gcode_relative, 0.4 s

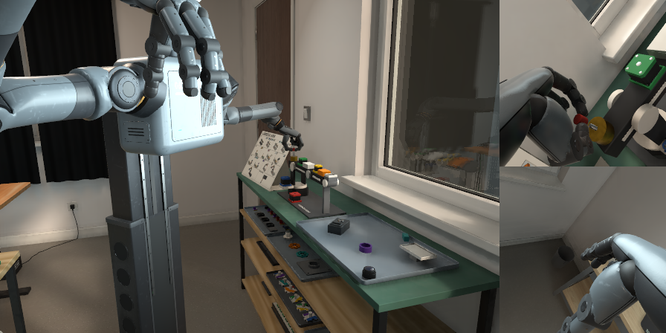R 455 -441 521, 0 0 -100, 98 -18 0, 96, tips 17 -13 122, 29 106 123, 6 107 125, -18 107 121. L 62 827 216, 6 13 -99, -89 -43 -11, 1, tips 17 -33 107, 25 -57 109, 6 -45 64, -14 -42 57. Base. Camera 738 -767 515, -49 84 -21, 87 50 -2

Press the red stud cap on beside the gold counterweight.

T2 G91 G1 X-0.5 Y-0.1 Z0.0 A0.4 B-0.4 C0.0 S0.0
T2 M100 (thumb) 0.4 3.5 1.0
T2 M100 (index) 1.0 -3.9 1.9
T2 M100 (ring) 0.0 0.0 1.1
